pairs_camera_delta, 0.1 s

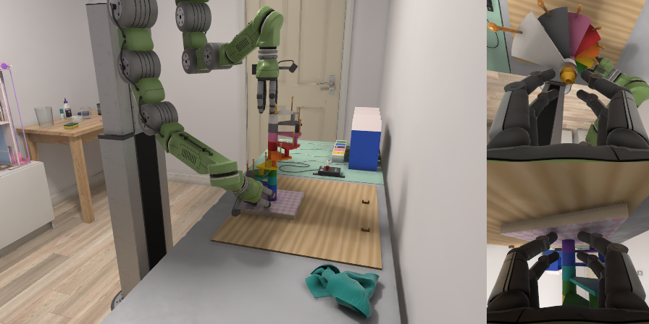R 61 123 1148, 45 37 81, -83 -16 54, 30, tips 18 -23 147, 18 23 146, -18 23 147, -18 -23 147. L 78 -174 1113, 2 95 32, -17 32 -93, 38, tips 18 27 147, 18 -27 147, -18 -23 147, -18 23 146. Base. Camera 1310, -1 -95 -31

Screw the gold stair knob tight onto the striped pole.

R: position x=-1 y=+5 z=+3 rotation rx=-0.1 ry=-0.1 rz=+0.1 grip=-2 thumb thumb_x=+0 thumb_y=+0 thumb_z=+0 index index_x=+0 index_y=-3 index_z=+0 middle middle_x=+0 middle_y=+0 middle_z=+0 ring ring_x=+0 ring_y=+0 ring_z=+0 | L: position x=+1 y=+3 z=-5 rotation rx=-0.2 ry=-16.2 rz=-5.3 grip=-4 thumb thumb_x=+0 thumb_y=-1 thumb_z=+0 index index_x=+0 index_y=+2 index_z=+0 middle middle_x=+0 middle_y=-2 middle_z=+0 ring ring_x=+0 ring_y=+1 ring_z=+1 | base forward=+0 left=+0 turn_left=+0.0
